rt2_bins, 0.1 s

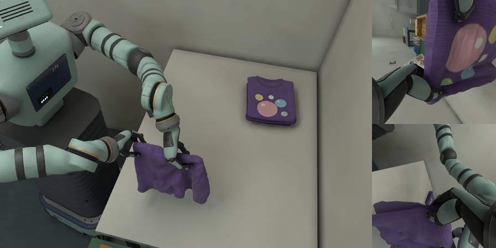R 529 -109 260, 46 26 -85, -21 96 18, 5, tips 14 33 103, 18 49 104, 3 52 104. L 668 -78 266, 57 27 -78, -21 96 17, 4, tips 13 -31 104, 18 -48 106, 4 -48 105. Base. Camera 866 -495 1018, -27 55 -79, 90 44 0

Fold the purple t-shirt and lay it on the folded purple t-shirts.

0 128 121 126 127 128 127 255 128 128 128 128 128 128 128 128 128 128 121 125 127 129 128 255 128 128 128 128 128 128 128 128 128 128 128 128
